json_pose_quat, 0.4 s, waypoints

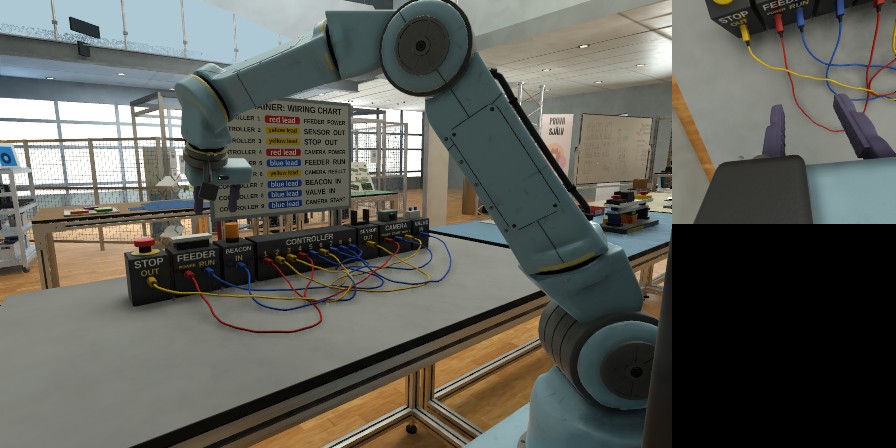R 574 326 213, 45 0 -89, 0 -100 0, 50. Base. Camera -112 507 293, 81 -56 -17, -57 -82 -1
{"arm": {"position": [0.574, 0.326, 0.213], "rotation": [0.001, -0.973, 0.001, -0.232], "gripper": 0.050}, "base": [0.000, 0.000, 0.000]}

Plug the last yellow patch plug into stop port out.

{"done": true}
